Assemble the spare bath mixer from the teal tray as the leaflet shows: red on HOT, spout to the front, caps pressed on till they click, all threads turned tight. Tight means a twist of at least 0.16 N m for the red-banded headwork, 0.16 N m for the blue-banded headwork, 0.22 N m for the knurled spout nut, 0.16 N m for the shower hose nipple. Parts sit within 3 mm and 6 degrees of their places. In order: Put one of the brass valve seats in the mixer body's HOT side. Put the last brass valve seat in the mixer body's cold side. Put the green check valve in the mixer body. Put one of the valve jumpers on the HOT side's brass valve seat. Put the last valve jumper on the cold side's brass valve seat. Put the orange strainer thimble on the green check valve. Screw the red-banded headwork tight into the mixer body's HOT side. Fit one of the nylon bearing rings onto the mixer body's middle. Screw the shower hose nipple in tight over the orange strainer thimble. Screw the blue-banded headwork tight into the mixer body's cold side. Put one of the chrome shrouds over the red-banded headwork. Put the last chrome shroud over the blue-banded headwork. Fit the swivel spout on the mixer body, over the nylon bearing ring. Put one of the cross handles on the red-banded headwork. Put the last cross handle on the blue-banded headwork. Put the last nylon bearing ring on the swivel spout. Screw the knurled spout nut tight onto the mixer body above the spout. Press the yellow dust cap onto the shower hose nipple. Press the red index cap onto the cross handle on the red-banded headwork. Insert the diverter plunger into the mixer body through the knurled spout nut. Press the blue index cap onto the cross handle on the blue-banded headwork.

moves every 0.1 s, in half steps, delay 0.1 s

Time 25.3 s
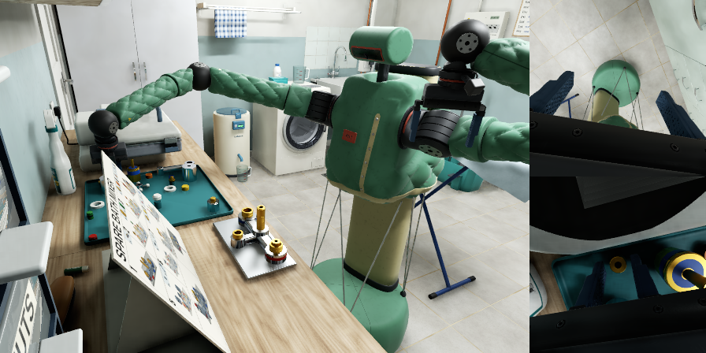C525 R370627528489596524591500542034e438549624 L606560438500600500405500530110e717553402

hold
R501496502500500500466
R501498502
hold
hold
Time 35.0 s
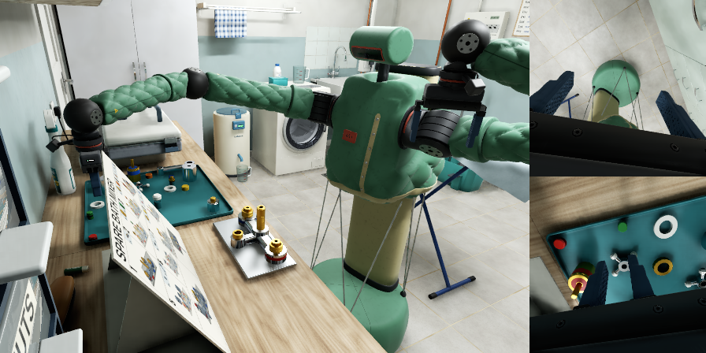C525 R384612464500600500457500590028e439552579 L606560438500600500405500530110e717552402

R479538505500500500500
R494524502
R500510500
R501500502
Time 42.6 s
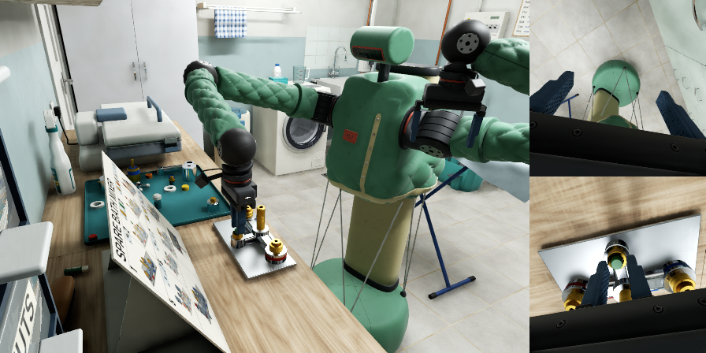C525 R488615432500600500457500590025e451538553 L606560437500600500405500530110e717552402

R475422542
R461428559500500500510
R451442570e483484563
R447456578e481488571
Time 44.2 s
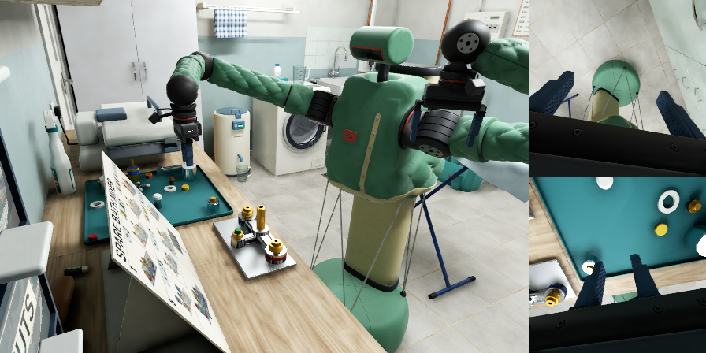C525 R443598496500600500457500590035e440540626 L606560438500600500405500530110e717552402

R445530582e502534567
R447536581e505536563
R450542576e506536557
R455546568e505534550
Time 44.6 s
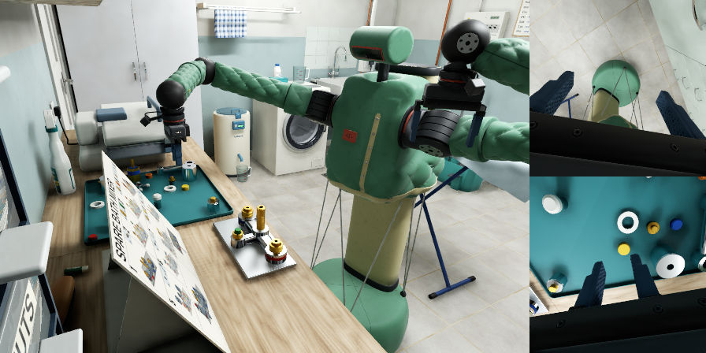C525 R431606514500600500457500590035e441548642 L606560438500600500405500530110e717553402

R465544551e504528534
R476542536e501524519
R489532520e498516504
R497520509
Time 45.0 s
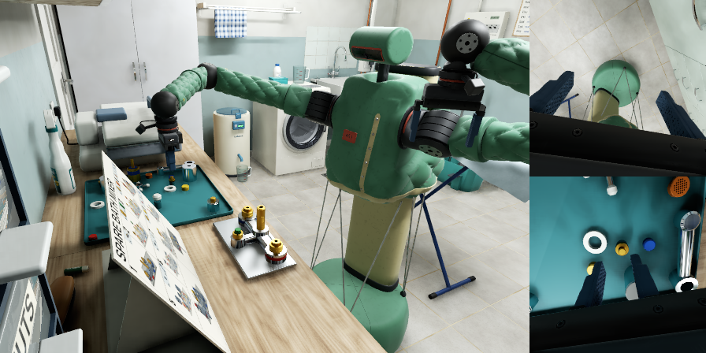C525 R424616524500600500457500590035e442552649 L606560438500600500405500530110e717552402

R499508503
R501500502
hold
hold
hold
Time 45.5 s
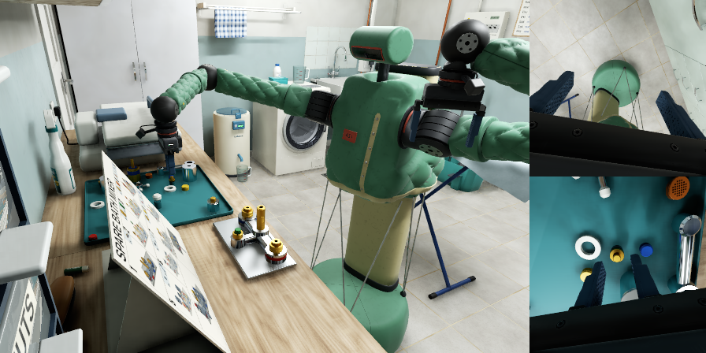C525 R424618524500600500457500590035e442553649 L606560438500600500405500530110e717552402

hold
R503498501
R503496498
hold
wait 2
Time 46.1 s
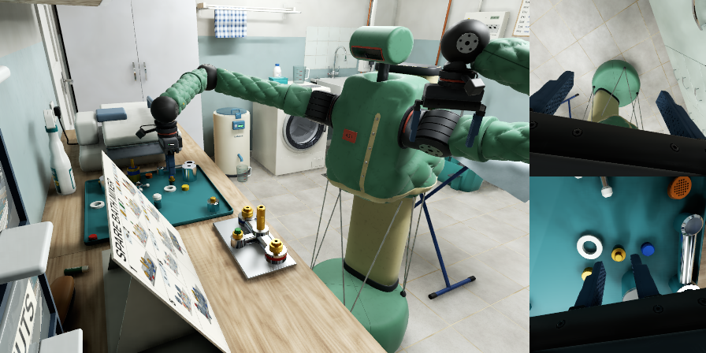C525 R424618524500600500457500590035e442553649 L606560438500600500405500530110e717552402

R501510504
R501522504
R501530502
R501532502
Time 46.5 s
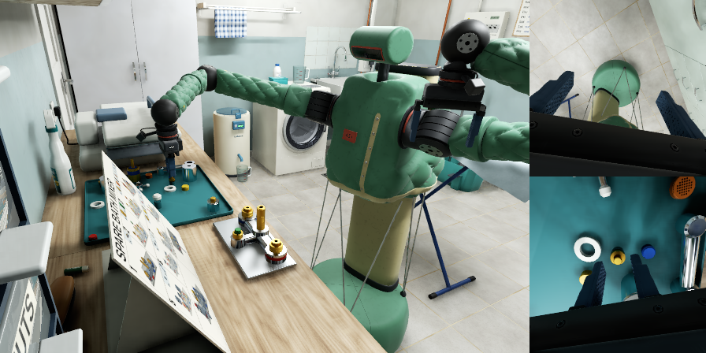C525 R424622524500600500457500590035e442555649 L606560438500600500405500530110e717552402

R501524502
R501514502
R501506502
hold
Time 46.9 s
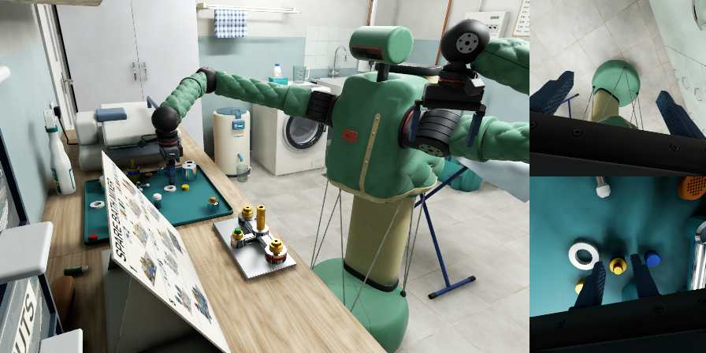C525 R424627524500600500457500590035e442556648 L606560438500600500405500530110e717552402

hold
R501496502500500500466
hold
hold
hold
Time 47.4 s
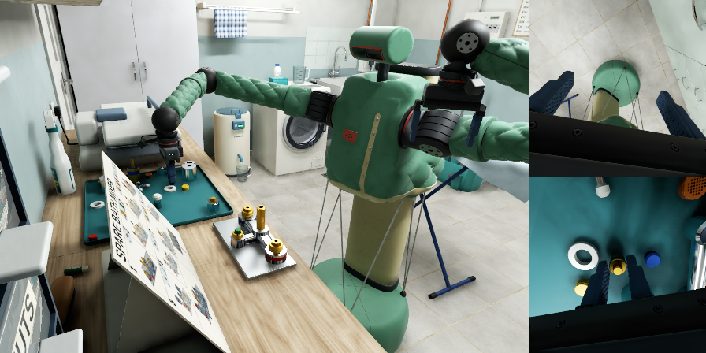C525 R424627524500600500457500590021e442556648 L606560438500600500405500530110e717552402

hold
hold
R501486502
R503470501
R508450494e500478486
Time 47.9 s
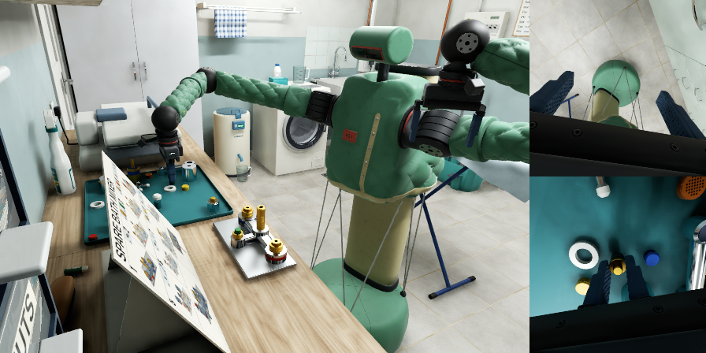C525 R424624524500600500457500590021e442556649 L606560438500600500405500530110e717552402

R517436483
R533430463
R547434445
R557440431e489462428
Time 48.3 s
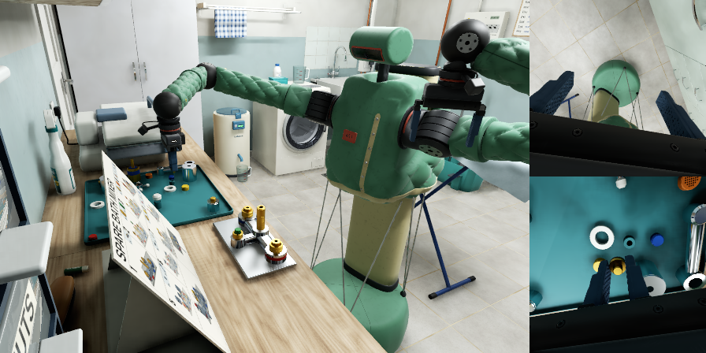C525 R430610516500600500457500590021e441549642 L606560438500600500405500530110e717553402

R562450428e491460424
R565454426e492464418
R565462426e493470417
R565468426e494474411
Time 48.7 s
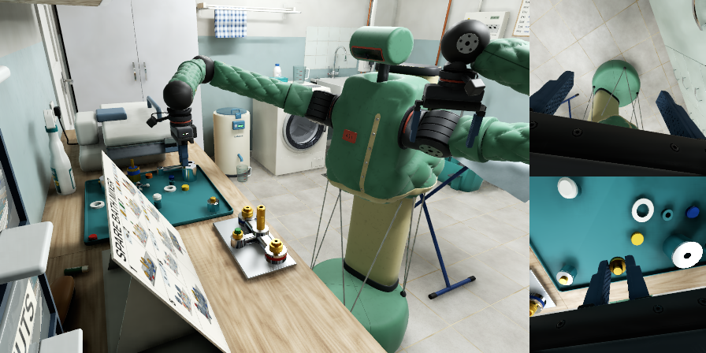C525 R444601500500600500457500590021e440540626 L606560438500600500405500530110e717553402

R565472426e498474409
R566474423e501474407
R567476422e504478404
R567480424e507480405
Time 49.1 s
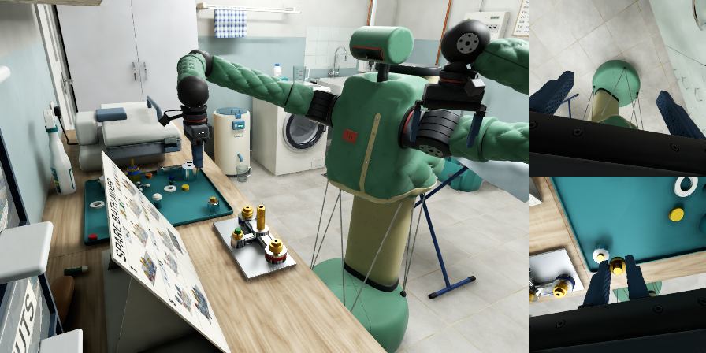C525 R459596482500600500457500590021e441534607 L607560437500600500405500530110e717553402

R567482424e510482403
R566484423e514484400
R566488423e516488401
R567490422e520490399
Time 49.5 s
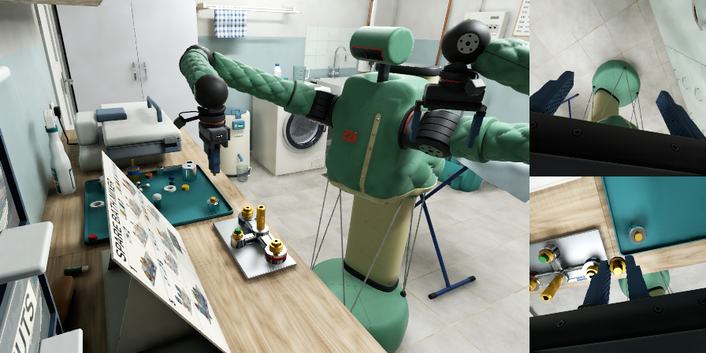C525 R473593465500600501457499590021e444529587 L607560437500600500405500530110e717552402

R567492422e523494399
R566496423e526496401
R567500422e531498398
R570504422
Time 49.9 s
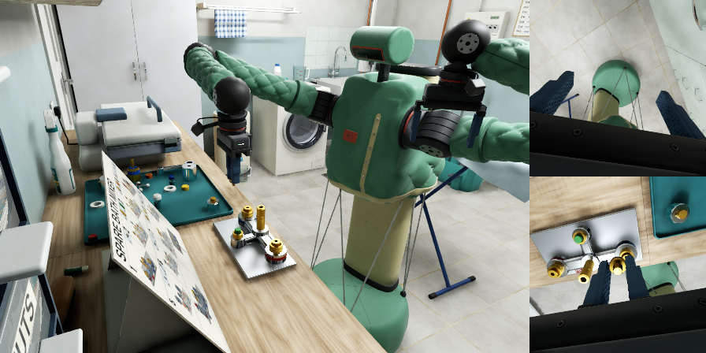C525 R488593447500600501457499590021e450527567 L607560437500600500405500530110e717552402

R568508423
R564516424
R564524427e540516404
R561536431e541520408
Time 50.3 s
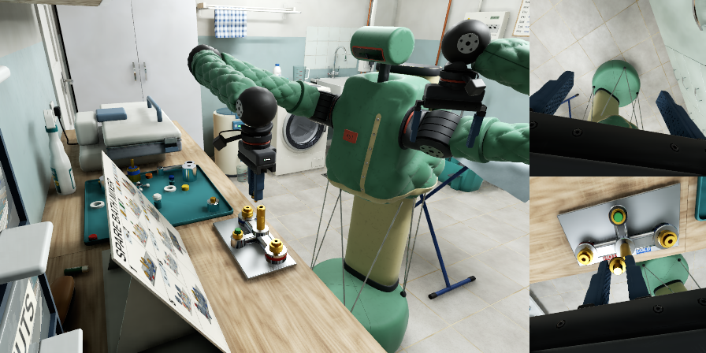C525 R503597429500600501457499590021e458528547 L607560437500600500405500530110e717552402

R553544439e536528419
R538552457
R523550474
R510536490
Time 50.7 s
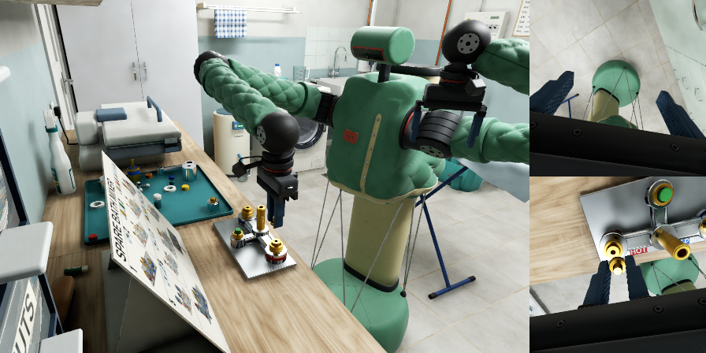C525 R512608419500600501457500590021e463533535 L607560437500600500405500530110e716552402

R503524501
hold
R502500503
hold
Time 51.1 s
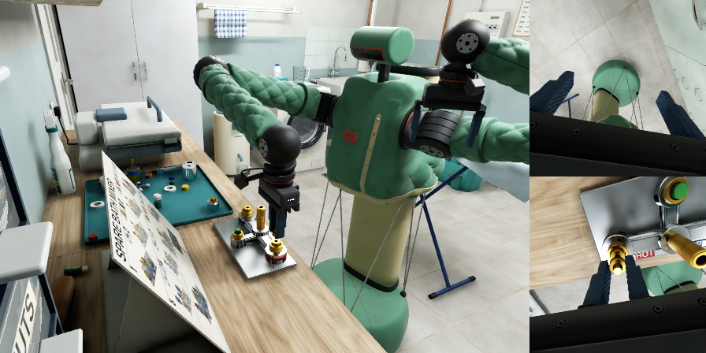C525 R512611419500600500457500590021e463535534 L606560438500600500405500530110e716552402

hold
hold
hold
R498496504
R496496505
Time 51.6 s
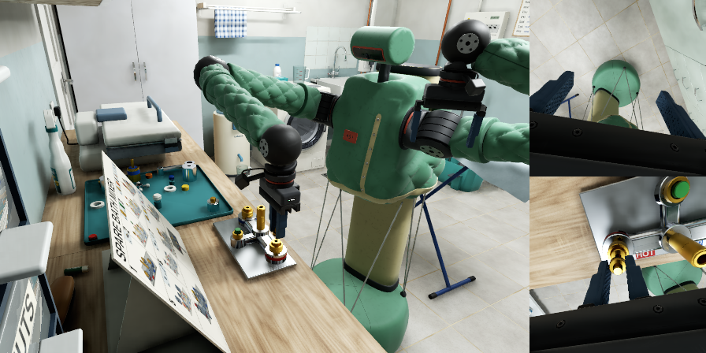C525 R512611419500600500457500590021e463535534 L607560438500600500405500530110e716552402

hold
hold
hold
R502502503
R502506503
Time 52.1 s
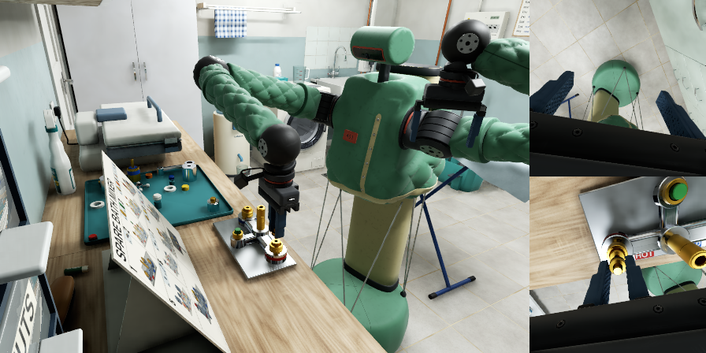C525 R512611419500600500457500590021e463535534 L607560438500600500405500530110e717552402

R501506502
R499504503
R499504503
R499504503
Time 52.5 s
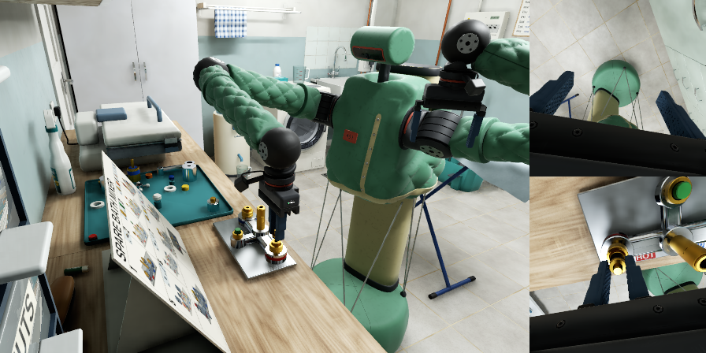C525 R512613419500600500457500590021e463536534 L607560438500600500405500530110e716552402

hold
hold
R502498503
hold
hold
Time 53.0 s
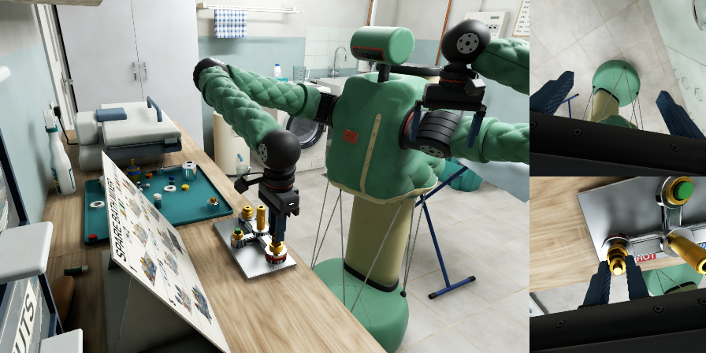C525 R512614419500600500457500590021e463537534 L607560438500600500405500530110e717552402

R499496503
R499498503
R499504503
R499508503
R499506503
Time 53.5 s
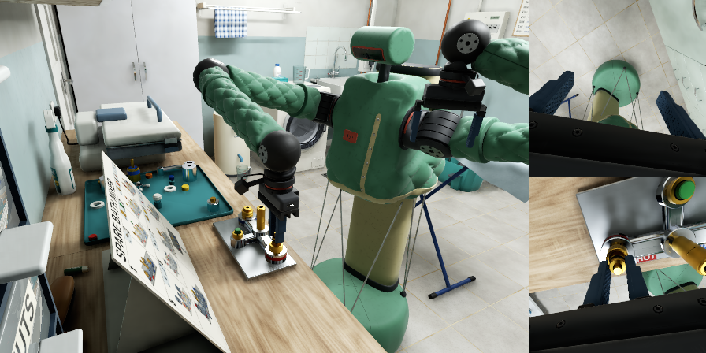C525 R512615419500600500457500590021e463537534 L607560438500600500405500530110e717552402

R501502504
hold
R501498502500500500510
hold
